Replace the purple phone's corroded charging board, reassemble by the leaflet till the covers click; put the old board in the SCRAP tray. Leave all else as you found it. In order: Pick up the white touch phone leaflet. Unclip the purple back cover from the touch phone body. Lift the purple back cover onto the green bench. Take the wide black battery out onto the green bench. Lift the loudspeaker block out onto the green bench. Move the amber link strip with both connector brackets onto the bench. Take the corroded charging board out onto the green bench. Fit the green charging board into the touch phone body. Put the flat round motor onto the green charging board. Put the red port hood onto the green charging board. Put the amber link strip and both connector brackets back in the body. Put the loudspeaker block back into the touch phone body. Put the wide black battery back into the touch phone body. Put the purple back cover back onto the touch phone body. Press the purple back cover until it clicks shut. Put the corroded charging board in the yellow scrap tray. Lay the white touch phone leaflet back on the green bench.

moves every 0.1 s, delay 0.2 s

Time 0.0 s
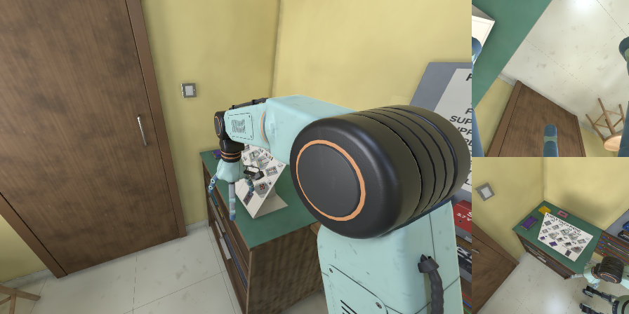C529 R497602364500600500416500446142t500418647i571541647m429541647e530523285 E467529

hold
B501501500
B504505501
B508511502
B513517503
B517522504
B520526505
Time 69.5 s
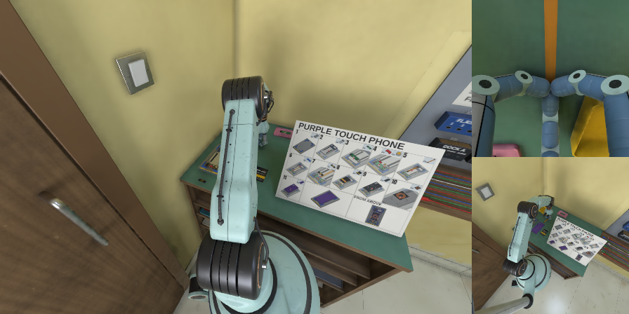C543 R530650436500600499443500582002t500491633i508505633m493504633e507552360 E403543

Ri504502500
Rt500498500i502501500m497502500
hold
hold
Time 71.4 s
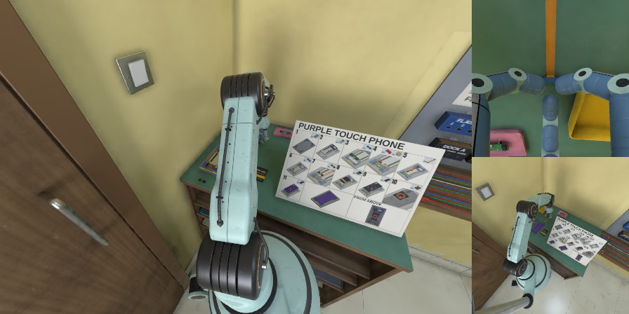C543 R528643435500600500441500581013t500485633i513507633m487508633e505548357 E403543

R465498477500491500500
R460498473500491500500
R457498471500491500500
R455498470500491500500
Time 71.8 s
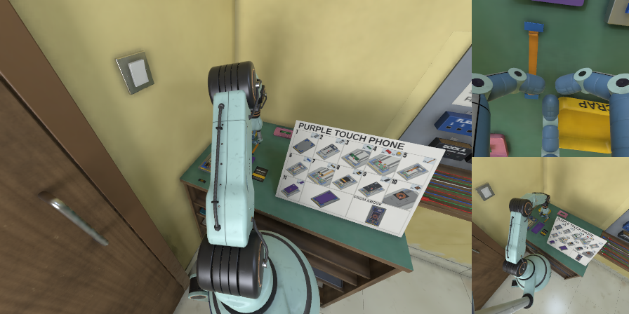C543 R514641425500600500431500572013t500485633i513507633m487508633e496539350 E403543

R454499469499491500500
R454499469499491501500
R455498470499492501500
R455498470499492500500
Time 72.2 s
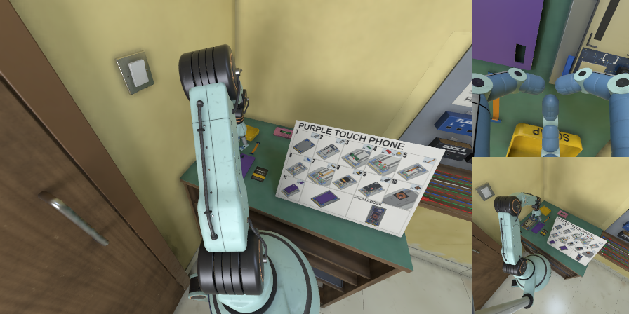C543 R496641413501600500423500564013t500485633i513507633m487508633e485530339 E403543

R458499472499491500500
R462499475500491501500
R469499479500491501500
R475499483499492500500
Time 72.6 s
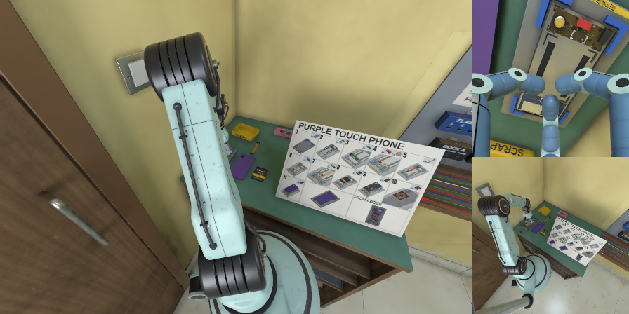C543 R478640401501600500415500553013t500485633i513507633m487508633e476526330 E403543

R482500488499494500500
R489500492499496501500
R495500496
hold
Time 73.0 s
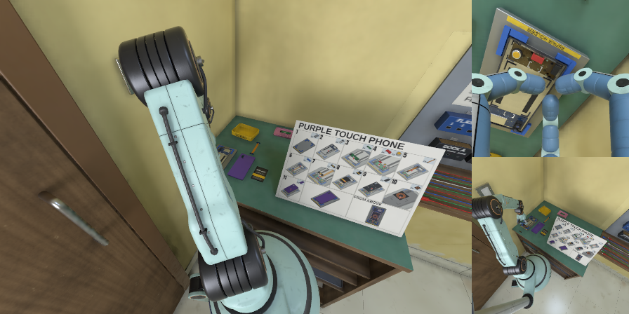C543 R468640394501600500410500544013t500485633i513507633m487508633e473524325 E403543

R500500501500500500500
hold
R500501500
R500507500
R500513500
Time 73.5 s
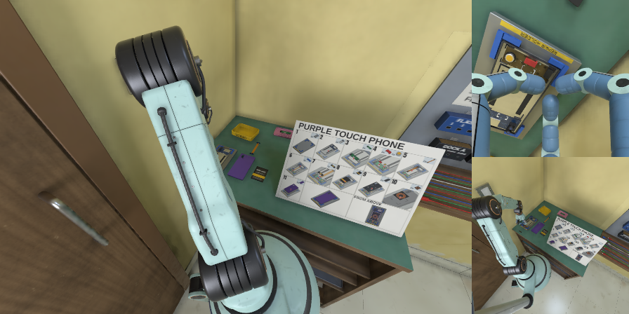C543 R467640393500600500410500543013t500485633i513507633m487508633e473524325 E403543

R500515500
R500513500
R500507500
hold
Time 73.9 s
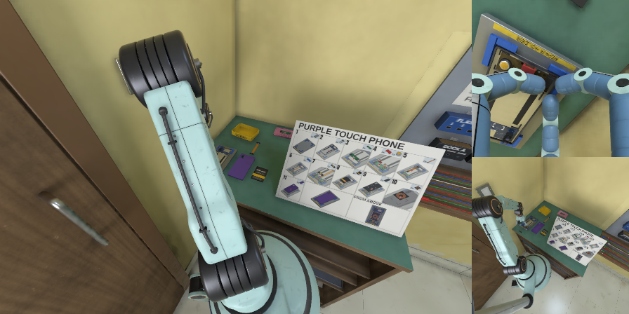C543 R467646393500600499410500543013t500485633i513507633m487508633e472526328 E403543

hold
hold
hold
Rt500504500i497498500m503498500
R500501500t500505500i495497500m505497500
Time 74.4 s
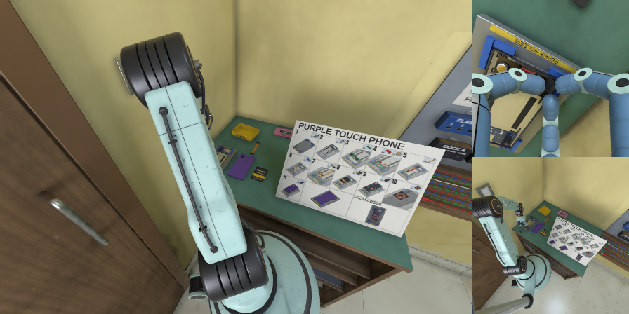C543 R467646394500600500410500543013t500485633i513507633m487508633e472526328 E403543

Rt500505500
R500501500t500500499i495497500m505497500
Rt500501499i498499498m502499498
Rt500503498i495497496m504497496
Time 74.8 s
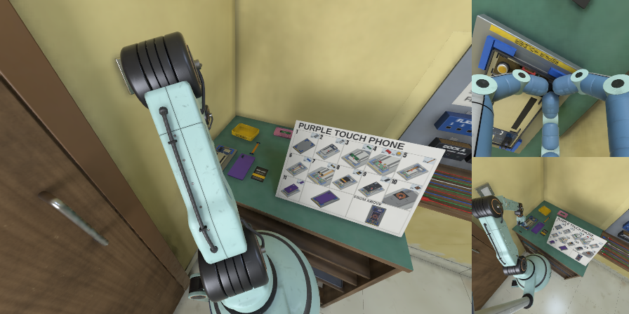C543 R467646394500600500410500543006t500489633i510506634m491506634e472526329 E403543

Rt500504497i494497495m505498495
R500498500t500504498
R500495500m505497496
R500492500
R500492500
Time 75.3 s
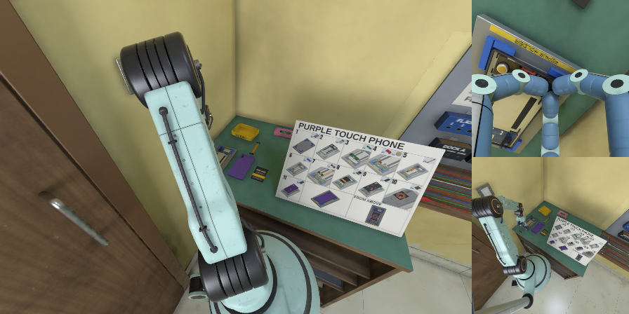C543 R467646394500600500410500543006t500489633i510505633m491505633e472526328 E403543

R500495500
hold
hold
R502495503
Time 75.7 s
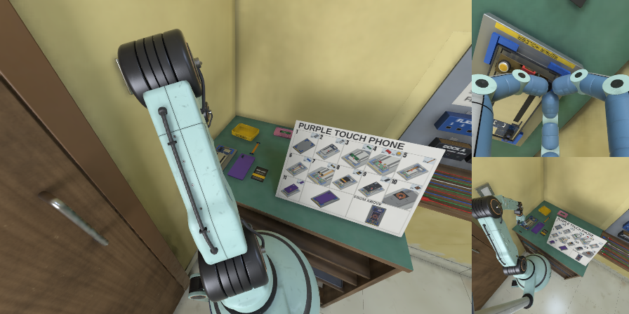C543 R467643394500600500410500543006t500489633i510505633m491505633e472525327 E403543

R505491508
R510492517
R516496525
R521499533
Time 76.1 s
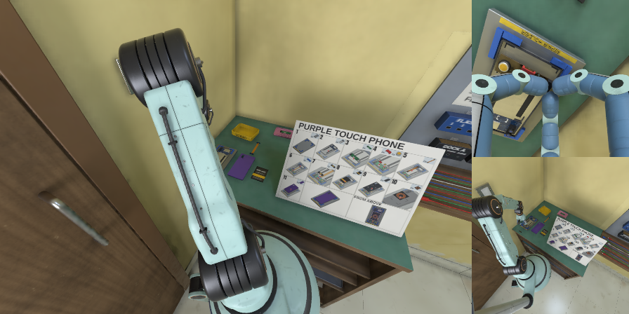C543 R469640397500600500410500543006t500489633i510505633m491505633e474526328 E403543

R524500538
R527500542
R528500544
R528501544
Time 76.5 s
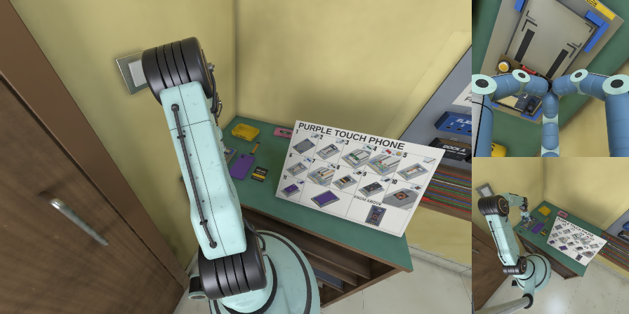C543 R479640413500600499410500543006t500489633i510505633m491505633e479532340 E403543

R528502543
R525505539
R522510534
R516516525
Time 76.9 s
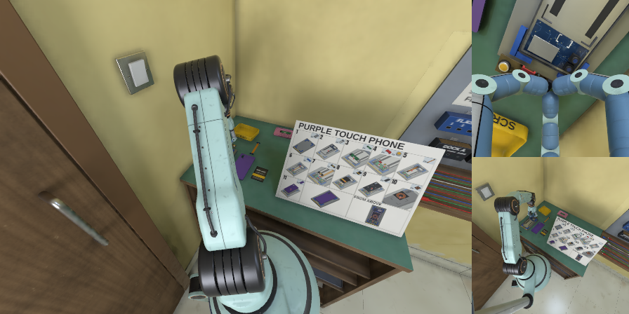C543 R491641432500600499410500543006t500489633i510505633m491505633e486543353 E403543

R510519515
R504517507
R500512503
R499507500
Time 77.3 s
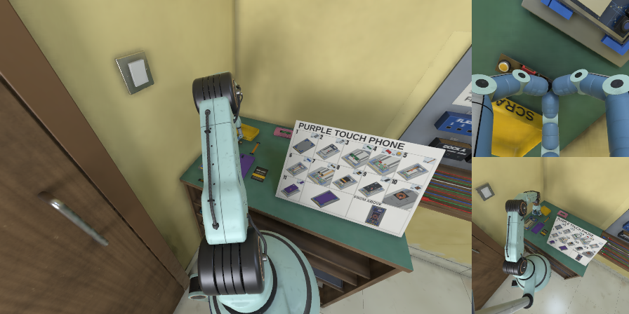C543 R496647439500600499410500543006t500489633i510505633m491505633e490552360 E403543

hold
R500500500
hold
Rt500503499i496497497m504498498
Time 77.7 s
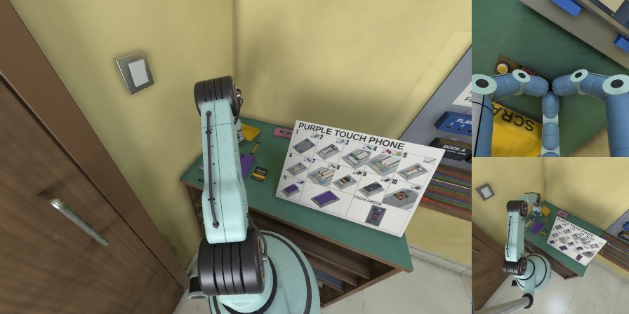C543 R496650439500600500410500543006t500489633i510506633m491506633e489552360 E403543

Rt500501499i499499499m501499499
Rt500499500i501501500m499501500
Rt500496500i503502500m497502500
hold
